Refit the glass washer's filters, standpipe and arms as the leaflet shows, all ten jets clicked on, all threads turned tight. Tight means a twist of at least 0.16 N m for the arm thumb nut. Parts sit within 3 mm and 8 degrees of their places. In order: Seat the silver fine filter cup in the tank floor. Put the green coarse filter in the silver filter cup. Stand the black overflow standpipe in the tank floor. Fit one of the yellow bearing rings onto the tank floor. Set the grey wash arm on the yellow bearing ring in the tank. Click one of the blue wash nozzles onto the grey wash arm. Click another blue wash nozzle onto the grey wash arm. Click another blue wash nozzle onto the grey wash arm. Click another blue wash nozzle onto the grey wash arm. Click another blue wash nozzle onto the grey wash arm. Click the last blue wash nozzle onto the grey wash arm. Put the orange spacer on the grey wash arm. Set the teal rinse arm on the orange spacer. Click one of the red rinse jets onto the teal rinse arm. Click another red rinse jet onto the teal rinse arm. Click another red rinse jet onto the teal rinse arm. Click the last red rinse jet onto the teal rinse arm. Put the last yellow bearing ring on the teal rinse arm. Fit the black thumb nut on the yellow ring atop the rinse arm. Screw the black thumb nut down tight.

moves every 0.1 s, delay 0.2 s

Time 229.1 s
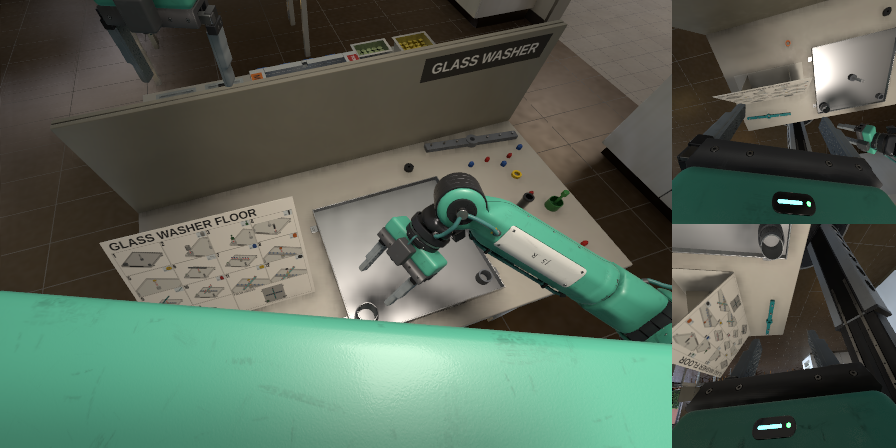C560 R519641298449579465555499417068e626621274 L447571350500600499600500493110e367536309 E504560

hold
B500499501
B503494505
R501499499 B507484512
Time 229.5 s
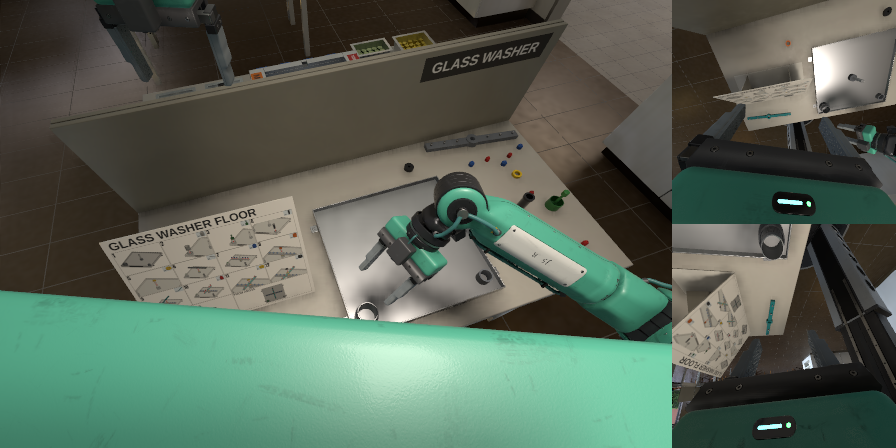C560 R519641298449579465555499417068e626621274 L447571350500600499600500493110e367536309 E504560

B511473521
B515464528
B519456534
B523449540
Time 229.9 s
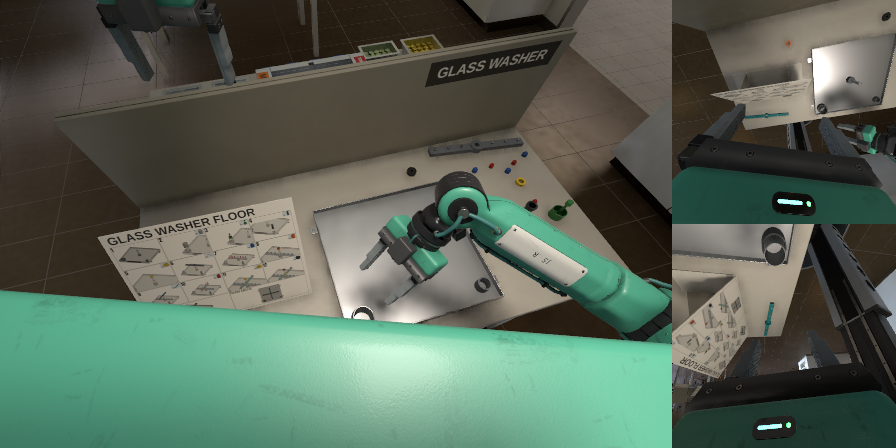C560 R520640298449579465555499417068e627620272 L448571351500600499600500493110e368536311 E504560

B525445544
B526443546
B526442546
B526443545
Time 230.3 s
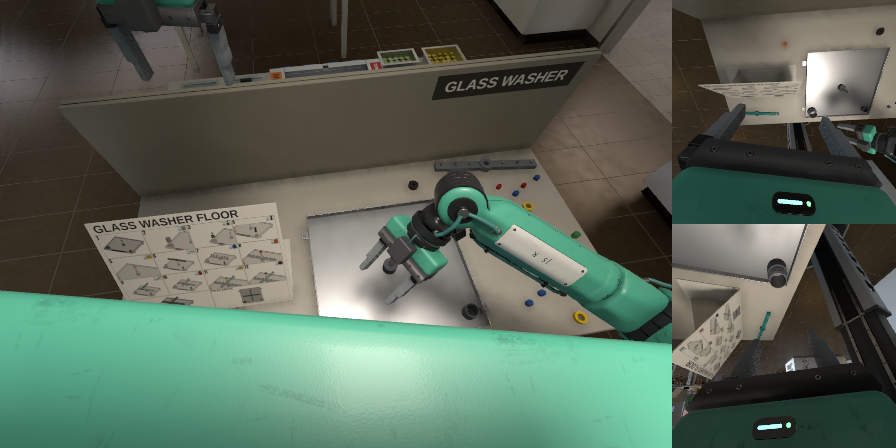C560 R519641298449579465555499417068e623620271 L447571351500600499600500493110e365536311 E504560

B524446543
B522451539
B518458533
B514466527
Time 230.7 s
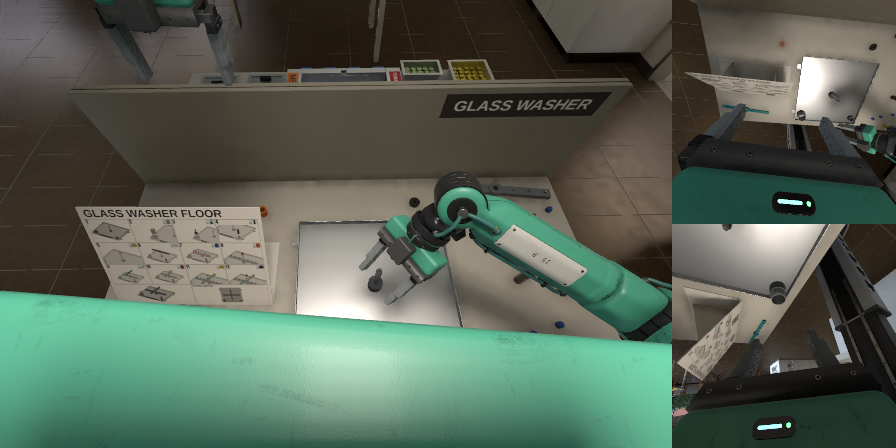C560 R518641298449579465555499417068e625621274 L447571350499600499600500493110e366536309 E504560

B510476519
B506486511
hold
hold
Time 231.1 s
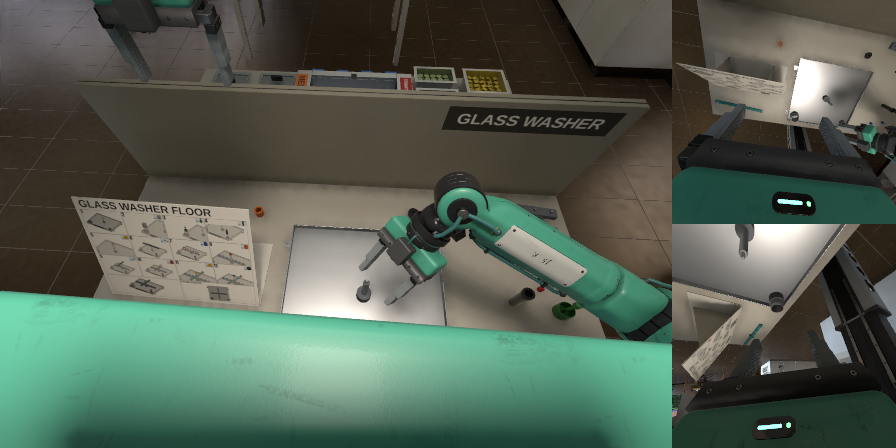C560 R518640297449579465555499417068e624621274 L446571350499600499600501493110e365536308 E504560

hold
hold
hold
hold
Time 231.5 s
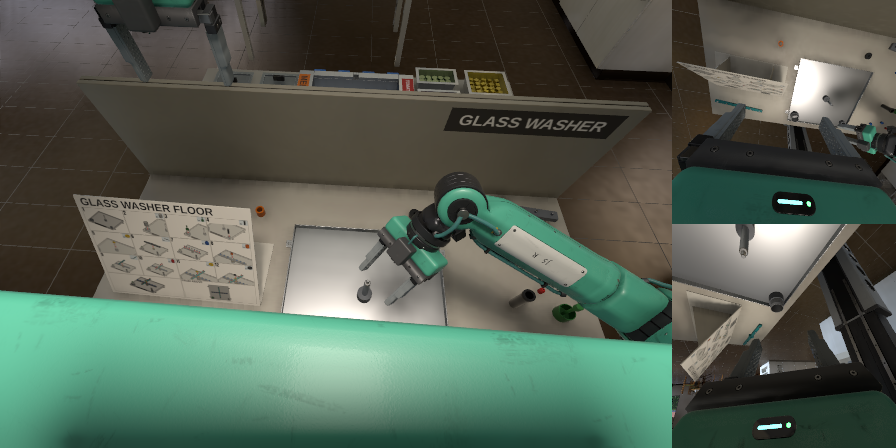C560 R519640298449579465555499417068e627621274 L447571350500600499600500493110e367536309 E504560

hold
hold
hold
R510495499500500499474
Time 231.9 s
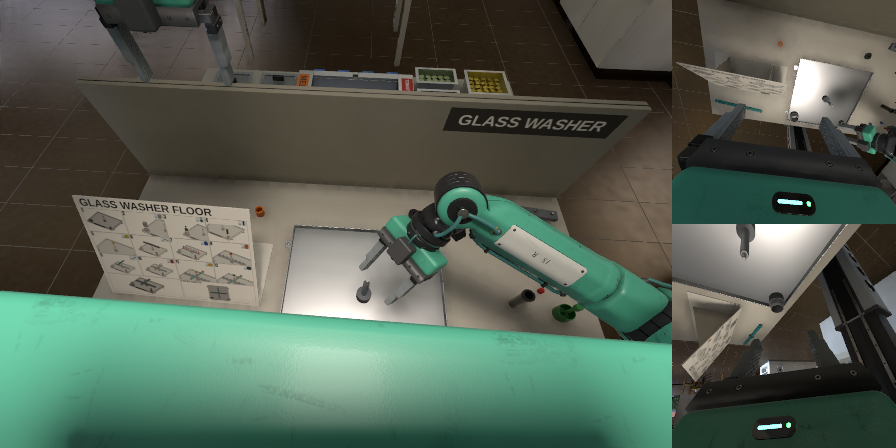C560 R519640298449579465555499417068e626620274 L447571350500600499600500493110e366536309 E504560

R522491500501501499500
R536489500502501499500
R546490500502501498500
R551492501501501497500
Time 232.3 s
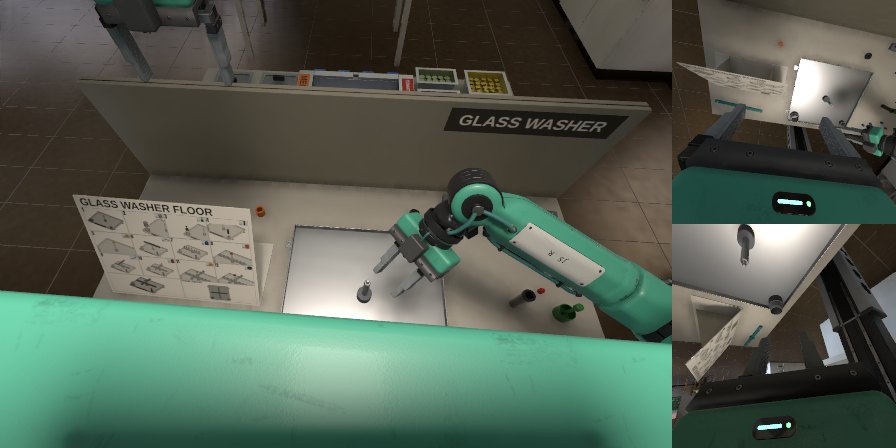C560 R525638298450580467555499416042e630618272 L447571350500600499600500493110e367536309 E504560

R552496501501501497500
R552501502502501497500
R552505503502501497500
R551509503501501498500
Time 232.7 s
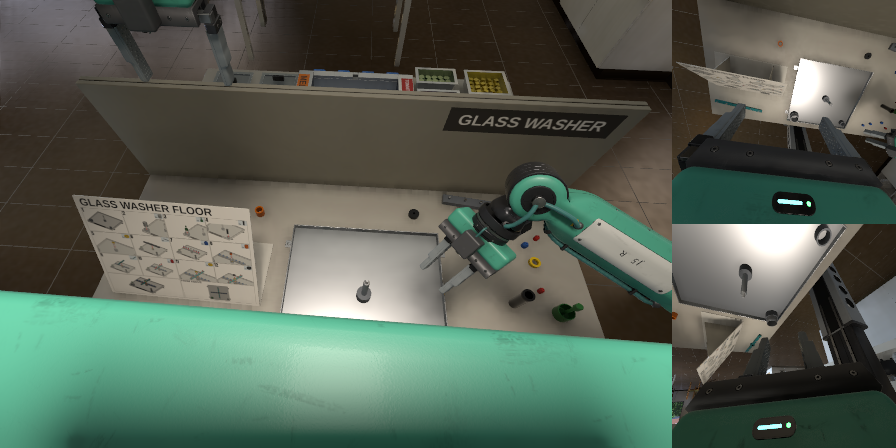C560 R548636299452582469553499415042e645605261 L447571350500600499600500493110e366536309 E504560

R550513503501501497500
R549516503502501497500
R548518503502501497500
R547520503502502497500
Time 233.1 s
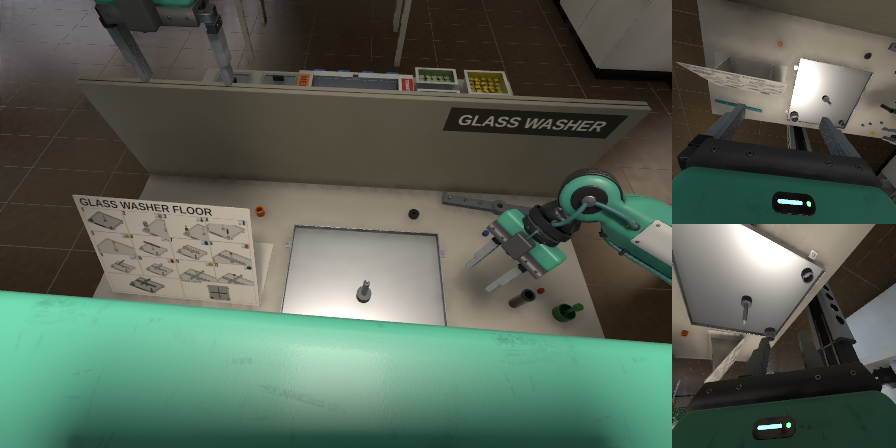C560 R570640301455585472552499414042e655590248 L447571350500600499600500493110e366536309 E504560

R547522502502502497500
R547523501501501497500
R546523501501501496500
R546523501502501496500
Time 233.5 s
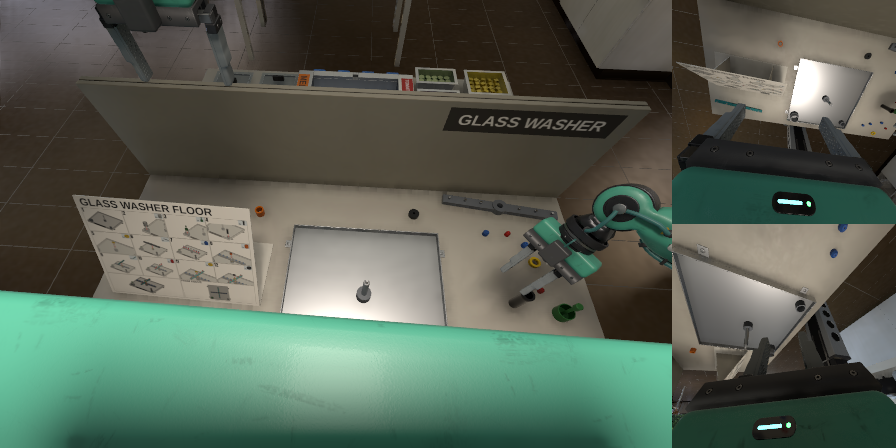C560 R592650303457587475550500413042e660579239 L447571350500600499600500493110e366536309 E504560

R546523501502501497500
R546522500502501497500
R546522499502501496500
R547522499502502496500
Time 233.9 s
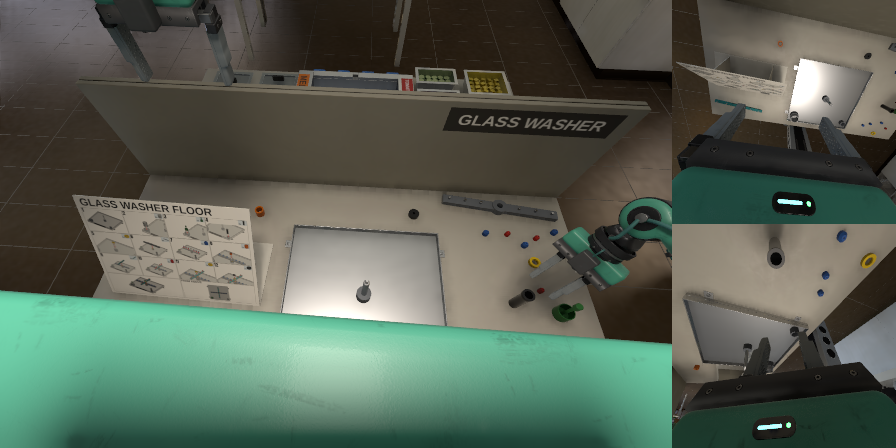C560 R612661304461589478548499412042e661574235 L447571350500600499600500493110e366536309 E504560

R547522499502502497500
R546522498502501497500
R545522497501501496500
R545522498501501496500
